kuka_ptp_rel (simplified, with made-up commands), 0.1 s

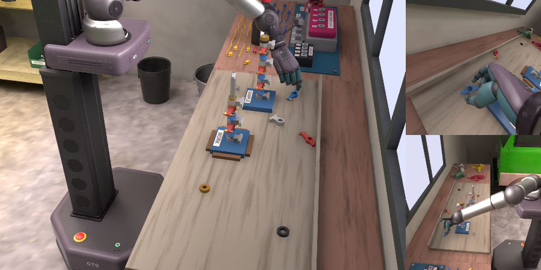R joints -61 77 -51 78 20 30 95, 641 213 73, 25 15 -96, 50 -87 -1, 23, tips 15 21 125, 15 73 125, 6 43 74, -10 41 66, -21 39 60. Torso joints 705. Base. Camera 662 -1207 864, -19 78 -59, 97 24 0

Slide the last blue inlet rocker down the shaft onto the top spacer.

PTP_REL {A1 0.00, A2 0.05, A3 -0.05, A4 -0.10, A5 0.01, A6 0.16, A7 0.12}
GRIP(22.4)
